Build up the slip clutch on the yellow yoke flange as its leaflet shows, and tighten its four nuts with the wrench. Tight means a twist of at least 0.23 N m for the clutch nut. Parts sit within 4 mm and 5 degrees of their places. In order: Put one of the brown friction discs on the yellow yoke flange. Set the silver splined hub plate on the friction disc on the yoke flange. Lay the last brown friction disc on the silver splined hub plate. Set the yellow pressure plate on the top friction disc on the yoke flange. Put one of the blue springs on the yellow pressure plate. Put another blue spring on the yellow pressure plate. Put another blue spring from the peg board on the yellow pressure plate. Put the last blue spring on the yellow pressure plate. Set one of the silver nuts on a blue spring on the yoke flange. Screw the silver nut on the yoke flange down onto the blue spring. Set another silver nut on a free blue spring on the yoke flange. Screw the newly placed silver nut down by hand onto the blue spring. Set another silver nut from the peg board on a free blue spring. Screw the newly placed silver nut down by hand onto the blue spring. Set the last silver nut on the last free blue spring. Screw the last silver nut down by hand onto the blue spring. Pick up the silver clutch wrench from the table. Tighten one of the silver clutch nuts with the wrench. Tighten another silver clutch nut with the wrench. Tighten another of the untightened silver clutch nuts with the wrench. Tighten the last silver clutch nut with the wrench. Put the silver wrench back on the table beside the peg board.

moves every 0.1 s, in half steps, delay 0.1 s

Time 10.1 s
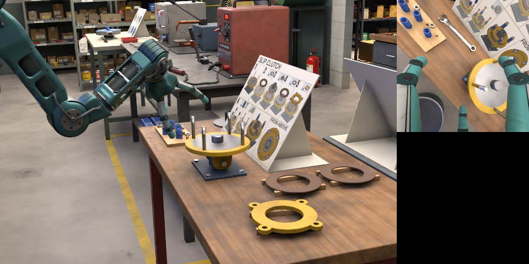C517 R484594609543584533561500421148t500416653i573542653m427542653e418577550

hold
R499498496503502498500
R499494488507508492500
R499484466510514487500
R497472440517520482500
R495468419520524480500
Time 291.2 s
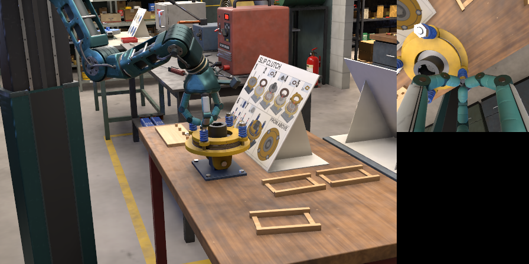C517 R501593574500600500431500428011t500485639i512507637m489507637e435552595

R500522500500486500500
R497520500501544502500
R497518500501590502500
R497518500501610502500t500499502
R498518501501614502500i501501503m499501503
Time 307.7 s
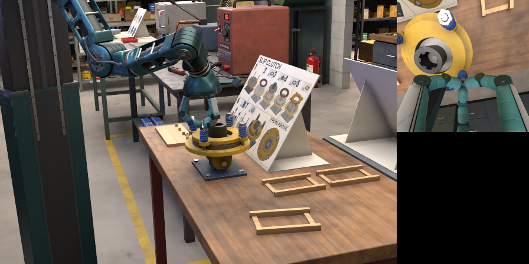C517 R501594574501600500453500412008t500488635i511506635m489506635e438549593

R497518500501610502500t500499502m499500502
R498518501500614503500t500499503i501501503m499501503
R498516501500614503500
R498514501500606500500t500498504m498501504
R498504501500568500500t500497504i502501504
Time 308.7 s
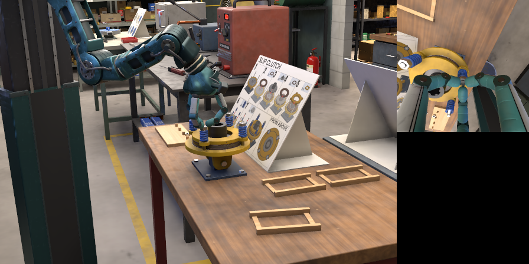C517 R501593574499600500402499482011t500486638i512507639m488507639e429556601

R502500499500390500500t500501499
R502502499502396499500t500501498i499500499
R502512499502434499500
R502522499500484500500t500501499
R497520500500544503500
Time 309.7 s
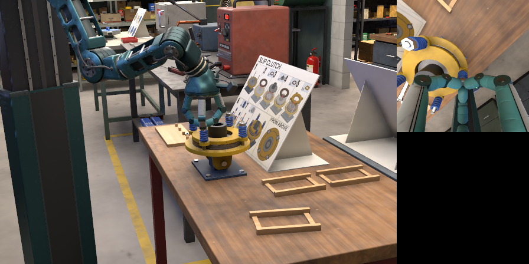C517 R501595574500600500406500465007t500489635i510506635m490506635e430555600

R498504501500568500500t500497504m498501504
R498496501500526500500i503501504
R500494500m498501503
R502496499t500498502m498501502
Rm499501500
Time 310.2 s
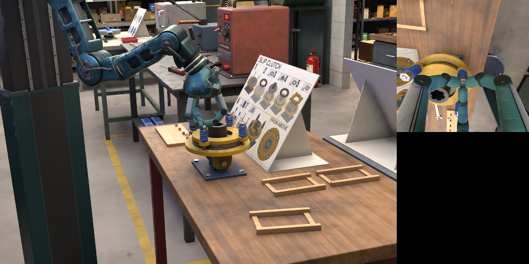C517 R501594574500600501401500515010t500487638i512507638m489507638e427557604

Ri500500499m500500499
Rt500501498i499499498m501500498
hold
hold
hold
R498500501500454500500
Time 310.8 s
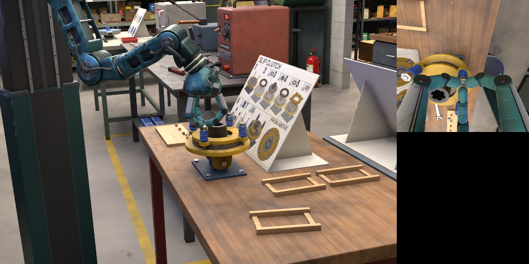C517 R501594574500600500401500515010t500487637i511507637m489507637e427557604

R498500501500408500500
R502498499500392500500
R503500498500388500500
R502500499500388500500
R502502499502396499500
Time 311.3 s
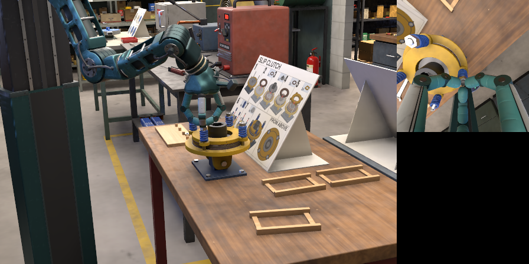C517 R501594574500600499417499444010t500487637i511507637m489507637e432553598

R500512500503436500500
R500522500501486502500
R497520500500544503500
R497518500501588502500
R497518500501608502500t500499502
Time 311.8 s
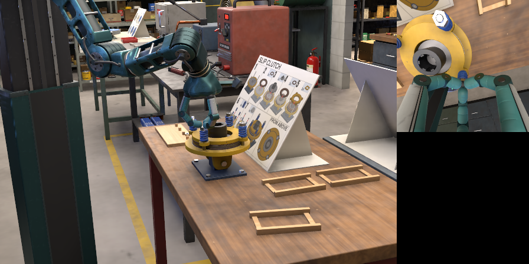C517 R501595574500600500443500418008t500488635i510506635m489506635e437550594

R497518500501614502500t500499503i502501503m499501503
R498518501501614502500
R498514501500608500500
R498504501500568500500t500498504m498501504
R498494501500518500500t500497504i503502504
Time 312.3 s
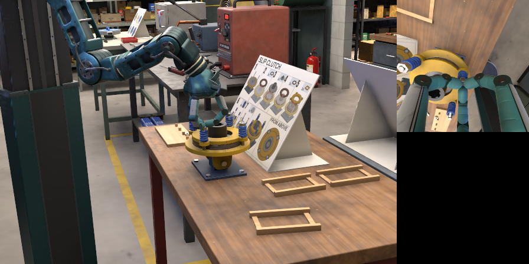C517 R501595573500600500400500504006t500489635i510506635m490506635e428556603

R500494500498460501500
R500496500498414501500i501500500
R500498500500394500500i499500499m500500499
R502500499502390499500t500499500i499499498
R503500498502390499500t500500499m501500498
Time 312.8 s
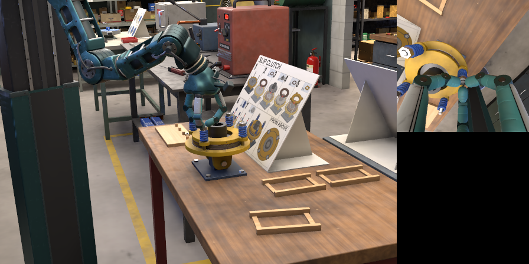C517 R501593574499600500408499462011t500486639i512507638m488507638e431555599

R502502499502396499500t500501498
R502512499500436500500
R502522499500486500500
R497520500500544500500
R497518500501588502500
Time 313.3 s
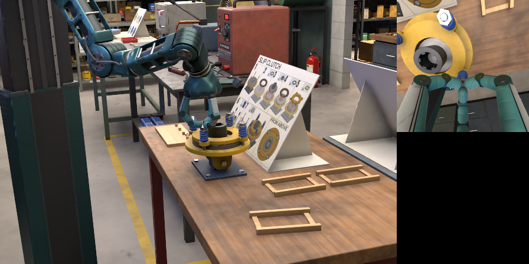C517 R501595574501600500453500412008t500488635i511506635m489506635e438549593

R497518500501608502500m499500502
R500518500500614503500t500498503i501501503m499501503
R498516501500614503500
R498514501500608500500t500498504i502501504m498501504
R498504501500568500500
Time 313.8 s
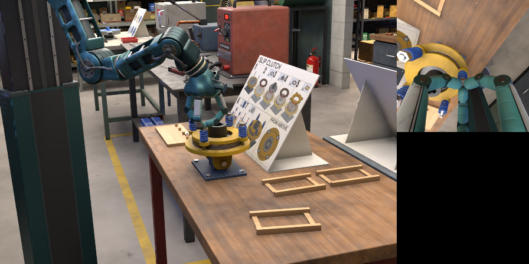C517 R501595574500600500401500485007t500488635i510506635m490506635e429555601

R500494500500518500500t500497504
R500494500500460500500i502501503m498501503
R500496500499414498500i502501501m499501501
R500498497499394498500i500500499m500500499
R500500497500390500500m501500498
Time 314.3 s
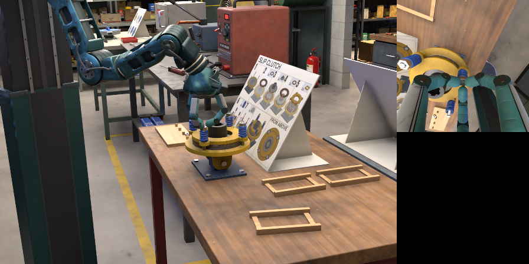C517 R501594574499600500402499482011t500486638i512507639m488507639e429556601

R502500499502388499500t500501499i499499498
R503502500502396499500t500501498
R502512499500436500500
R502522499500486500500t500501499
R499520498501544502500
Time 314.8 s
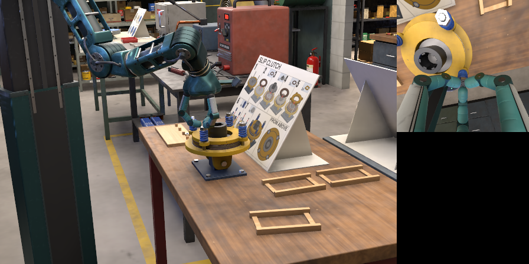C517 R501594574500600500453500412009t500487636i511506636m489506636e438549593

R497518500501590502500
R497518500501610502500i501501502
R498518501501614502500t500498503m498501503
R498518501500614503500i502501503
R498514501500606500500
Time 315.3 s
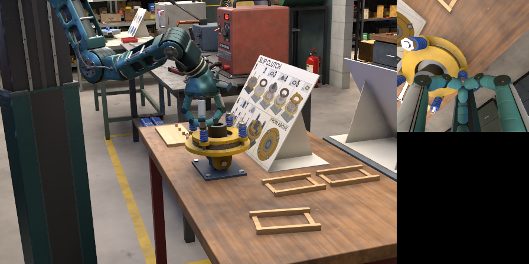C517 R501595574500600500406500465006t500489634i510506635m490506635e430555600

R498504501500568500500t500497504i502501504m498501504
R500492500500518500500i503502504m497502504
R500492500500460500500t500497503
R502496499499414498500i501501501m499501501
R500498497499394498500t500500499i499500499m501500499
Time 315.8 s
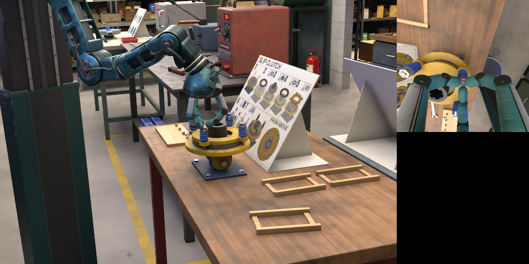C517 R501594574499600501400499500011t500486638i512507638m488507638e428556603

R500500497500390500500t500501498i499499498m501499498
R502500499500390500500
R503502500502396499500t500501499
R502512499502436499500
R502522499500486500500
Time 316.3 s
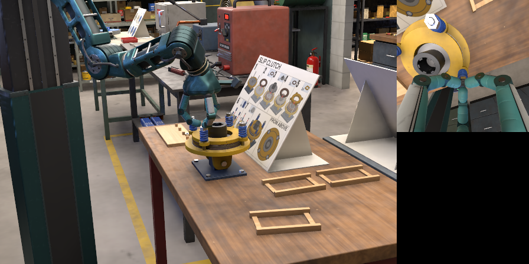C517 R501594574500600500446500416010t500487636i511507637m489507637e437550594

R497520500498544501500
R497518500500588503500
R498518501501608502500t500499502
R500516500501614502500t500498503i501501503m499501503
R498516501501614502500i502501503
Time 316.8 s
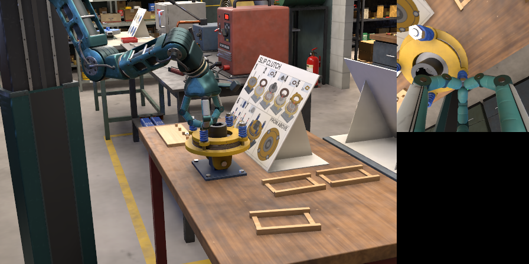C517 R501595574500600500416500446007t500489634i510506634m490506634e432553598

R498514501500606500500t500498504i502501504m498501504
R500504500500568500500t500497504
R500496500500526500500t500497504
R500494500i503502503
Rm498501502
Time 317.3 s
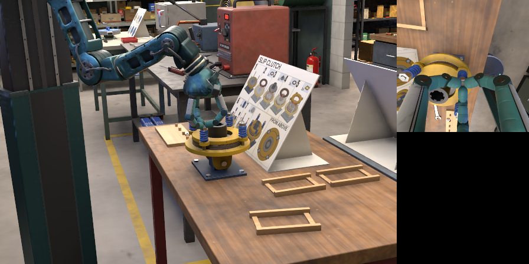C517 R501594574500600501401500514008t500487637i511506637m489506637e428557604

Ri501501500m500500499
R500498500i499500499
Ri499499498
Rt500501499
Rt500501498m500500499
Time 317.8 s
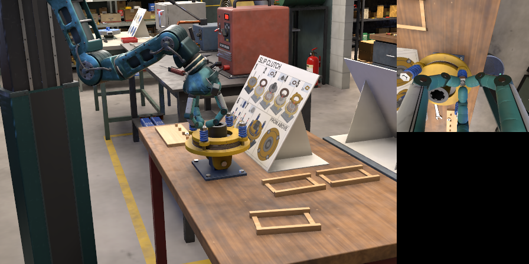C517 R501594574500600500401500515011t500486639i512507638m489507637e427557604

hold
R500500500500494500500t500501499
R500500500500454500500
R500500500500412500500
R502500499500394500500
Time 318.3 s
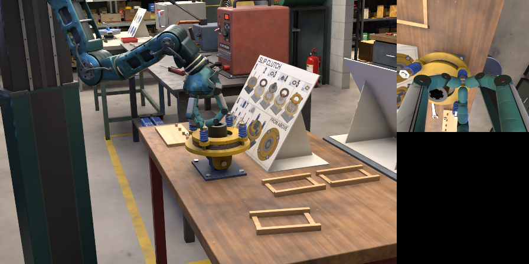C517 R501594574500600500400500501010t500487637i512507637m489506636e428556603

R502500499500390500500
R502500499502388499500
R500502500502396499500
R500512500500436500500
R500522500501484502500
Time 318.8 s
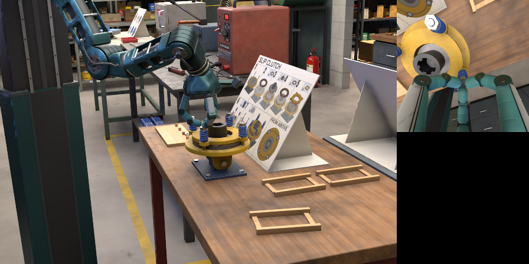C517 R501594574500600500446500416009t500487637i512507637m489507636e437550594

R497520500501544502500
R497518500501590502500m500500502
R497518500501610502500t500498502
R497518500501614502500
R498518501501614502500t500497503i501501503m499501503
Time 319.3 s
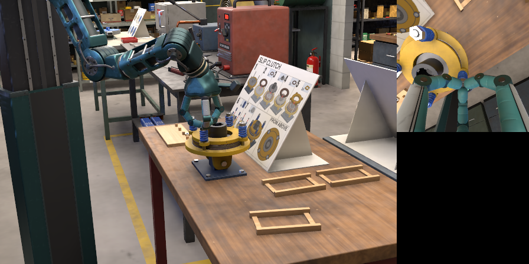C517 R501595574501600500415500447007t500489635i510506635m490506635e432553598

R498514501501606502500t500497504
R498504501500566500500i502501504m498501504
R500494500500518500500t500497504
R500494500498460501500m498501503
R500496500500414500500t500498502m499501501
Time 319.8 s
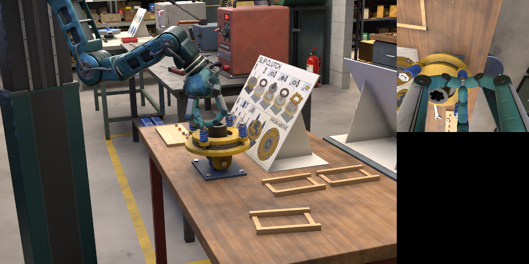C517 R501594574500600501401500512009t500487637i511506637m489506637e427557604

R500498500500394500500i500500499m500500499
R500500497499390498500t500499500
R502500499502388499500t500501498i499500498m501500498
R502502499502396499500
R502512499500436500500
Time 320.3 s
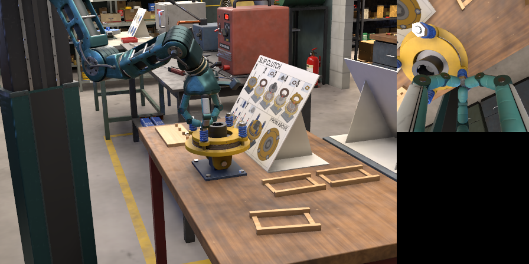C517 R501594574500600500431500427011t500486638i511506637m489507637e435552595

R502522499500486500500t500501499
R499520498501544502500
R497518500501590502500
R497518500500610503500t500499502i501501502m499500502
R498516501501614502500t500499503i502501503m499501503
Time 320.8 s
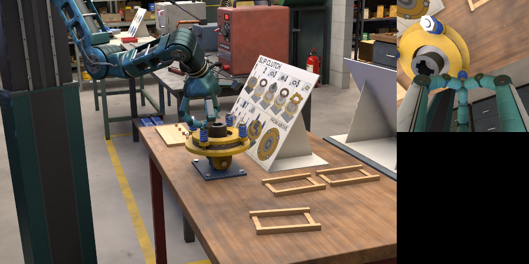C517 R501595574501600500428500430007t500488634i510506634m490506634e434552596

R498516501500614500500t500498504m498501504
R498514501500606500500i503501504
R498504501500566500500t500497504
R500494500500518500500t500497504i503502504m497502504
R502494499498460501500
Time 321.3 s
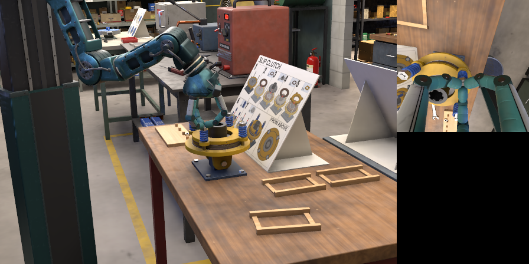C517 R501595574500600500401500512007t500488636i511506636m490506636e427557604

R502496499500414500500t500498502
R499498498500394500500i500500499m500500499
R500500497499390498500t500499500m501499498
R502500499502390499500t500500499i499499498
R503502500502396499500
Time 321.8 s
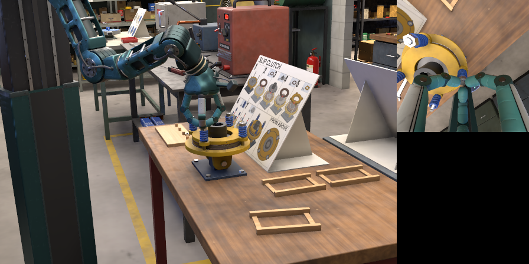C517 R501594574500600499417499444011t500486639i512507638m488507638e432553598

R502512499500436500500t500501498
R502522499500484500500
R500520500500544500500t500501499
R497518500501590502500
R498516501501610502500t500502500
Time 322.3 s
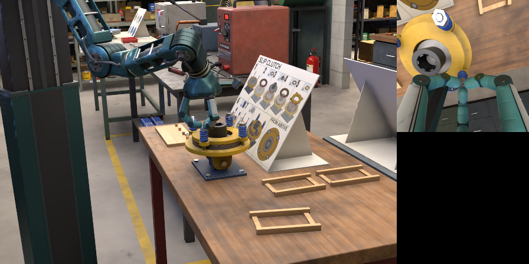C517 R501595574501600500443500418009t500486637i510506635m490506634e437550594

R500516500501614502500i501501503m498501503
R497516500501614502500m498501504
R497514500500606500500t500502499i502501504
R498504501500568500500m498501504
R498494501500526500500i503502505m498501505
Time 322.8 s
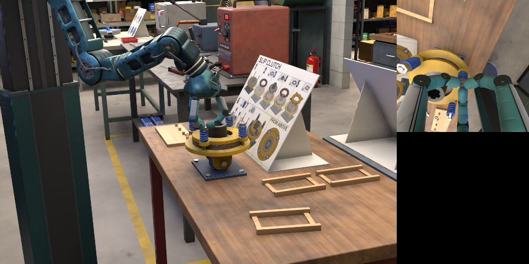C517 R501595573500600500400500504008t500486637i510506634m490506634e428556603

R500494500t500503499m497501504
R500496500
Rt500499500
Rm499501500
Ri501500500
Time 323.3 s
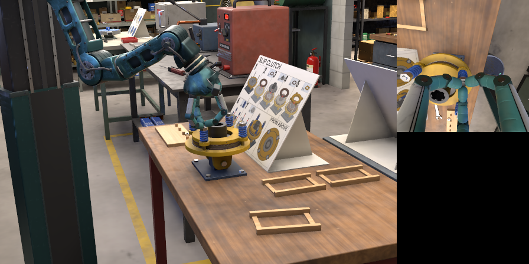C517 R501594574500600501401500515009t500489636i512507639m488507639e428556604

Ri499500498m501500498
Rm501499498
R500498500i499499498
R500498500500494500500
R500500500500456500500
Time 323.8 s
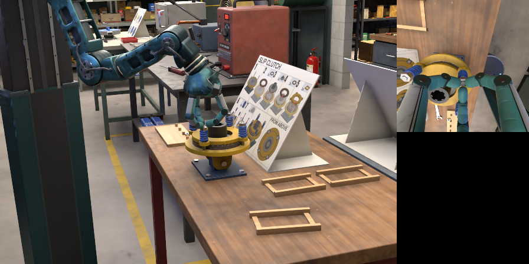C517 R501594574500600500401500515010t500487636i512507637m488507637e427557604

R500500500500416500500
R499500498500398500500
R500500497500394500500
R502500499502392499500
R502502499502400499500
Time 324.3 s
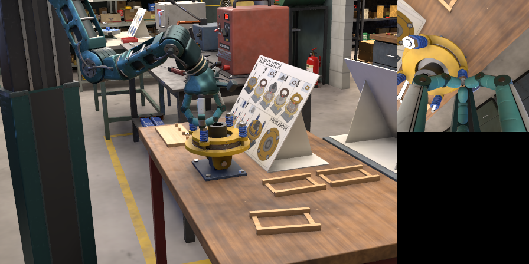C517 R501594574499600499416499446010t500487636i511507637m489507637e432554598

R502512499502438499500
R500522500500484500500
R498520501501534502500
R497518500501574502500
R497518500501590502500t500499502
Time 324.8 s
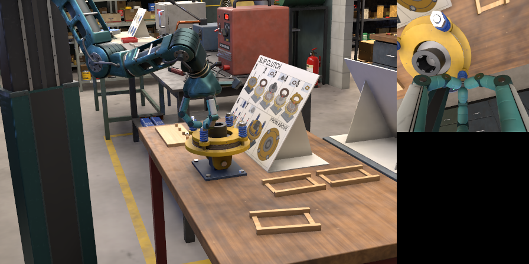C517 R501595574501600500441501419007t500488635i510506635m490506635e436550594

R500514500500586503500t500499503i502501503
R501504502500556503500m498501503
R500494503t500498504m498501504
R500494500500506500500i502501503m498501503
R500496500t500498502i501501501m500500501
